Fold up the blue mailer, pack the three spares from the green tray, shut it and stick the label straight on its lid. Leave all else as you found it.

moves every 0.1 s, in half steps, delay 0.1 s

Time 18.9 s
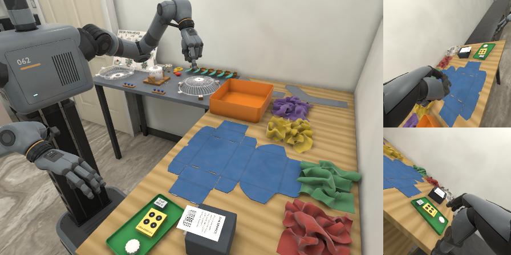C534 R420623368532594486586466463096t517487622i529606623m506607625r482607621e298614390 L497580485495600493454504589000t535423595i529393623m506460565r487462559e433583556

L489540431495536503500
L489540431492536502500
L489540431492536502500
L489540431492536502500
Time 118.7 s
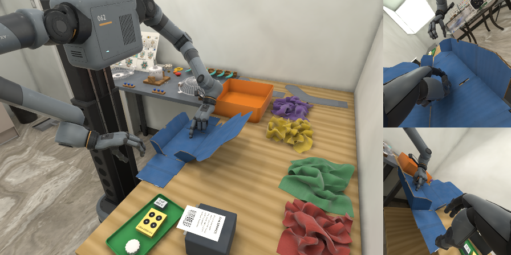C534 R443636416549587504586451513059t517508624i527584625m506584625r484583621e360530379 L502659478492598484545518587000t535423595i530390621m506460565r487462559e487578579

R498510513505532484500t500503500
R500516512503528485500
R500526509502524487500
R505544504502518492500
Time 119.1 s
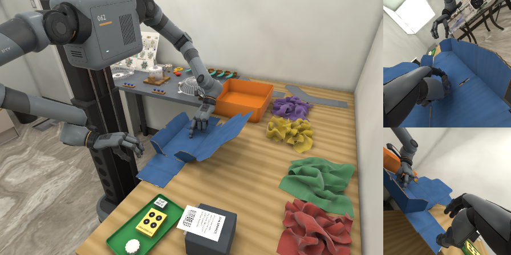C534 R442638418559581493580441493052t517512624i527581625m506581625r484582621e358541381 L502659478492598484545518587000t535423595i530390621m506460565r487462559e487578579

R509560500500510496500
R511572496
R511576494500500500500
R509552495
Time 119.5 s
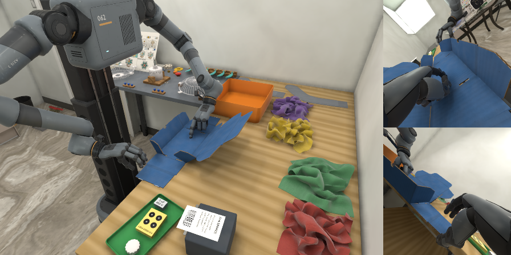C534 R444652418561579489577438487052t517512624i527581625m506581625r484582621e359556385 L502659478492598484545518587000t535423595i530390621m506460565r487462559e487578579

R504522498
hold
hold
hold
hold
